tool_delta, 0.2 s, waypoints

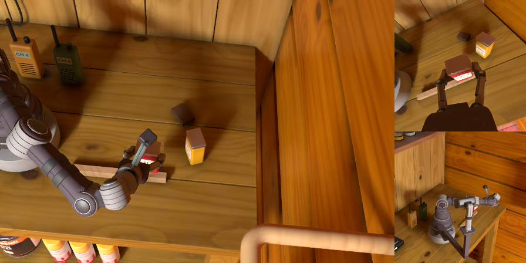R -50 737 456, 20 60 77, 97 0 -25, 50. Camera 1731, 6 82 58, 100 -7 0

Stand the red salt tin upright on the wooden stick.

R490497505502501499489
